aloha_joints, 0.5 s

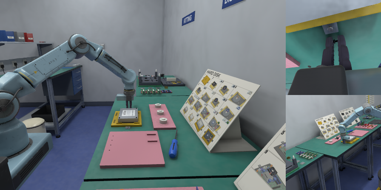R joints 32 57 -26 79 12 59 100, 486 -445 840, 0 0 -100, 1 100 0, 8. Torso joints 506. Base. Camera -508 -496 1219, 96 -3 -29, -3 -100 0
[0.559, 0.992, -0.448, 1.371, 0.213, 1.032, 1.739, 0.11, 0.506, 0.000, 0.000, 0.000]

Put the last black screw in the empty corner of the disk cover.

[0.527, 0.999, -0.448, 1.384, 0.228, 1.013, 1.766, 0.08, 0.506, 0.000, 0.000, 0.000]
